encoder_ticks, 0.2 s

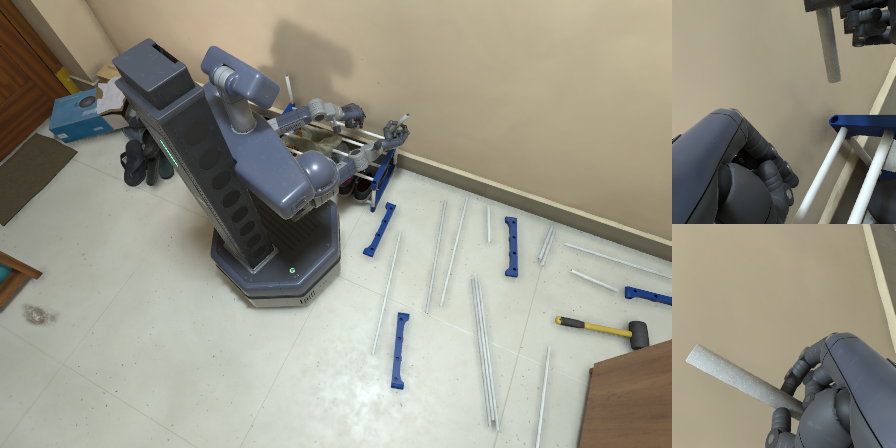R joints -81 28 87 83 33 5 58, 618 -104 408, 87 42 26, 49 -77 -41, 3, tips 17 33 106, 19 57 109, 6 45 62, -10 43 56, -22 42 51. L joints 37 26 -66 94 13 -48 13, 562 54 320, 31 -13 -94, -87 37 -34, 0, tips 21 -44 80, 17 -48 125, 7 -43 74, -10 -40 66, -22 -38 60. Torso joints 41. Base. Camera -304 -717 1586, 31 36 -88, 69 -72 -5
1128,2364,3038,2995,2428,2102,2709,3,17,33,106,19,57,109,6,45,62,-10,43,56,-22,42,51,2470,2342,1297,3117,2199,1503,2190,0,21,-44,80,17,-48,125,7,-43,74,-10,-40,66,-22,-38,60,41,0,0,2048

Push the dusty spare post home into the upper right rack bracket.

1169,2414,3065,2935,2409,2106,2679,0,19,48,97,23,35,93,6,45,62,-10,43,56,-21,41,52,2470,2342,1297,3117,2199,1502,2190,0,22,-44,80,18,-47,124,7,-43,74,-10,-40,66,-23,-39,61,41,0,0,2048
